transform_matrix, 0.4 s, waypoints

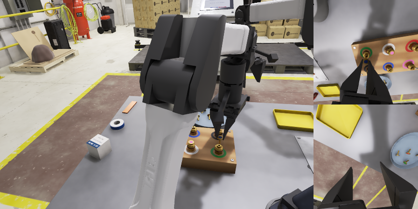R 400 -294 119, -6 -2 -100, -4 100 -2, 75. L 223 0 105, 0 -1 -100, 87 50 0, 16. Camera -110 317 467, 80 -33 -50, -42 -90 -8
right matrix: -0.998 -0.036 -0.058 0.400 -0.035 0.999 -0.021 -0.294 0.058 -0.019 -0.998 0.119; gripper: 0.075
left matrix: -0.502 0.865 0.002 0.223 0.865 0.502 -0.013 0.000 -0.013 -0.005 -1.000 0.105; gripper: 0.016

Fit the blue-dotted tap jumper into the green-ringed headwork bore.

left matrix: -0.483 0.876 0.008 0.225 0.875 0.483 -0.025 -0.002 -0.026 -0.004 -1.000 0.104; gripper: 0.013
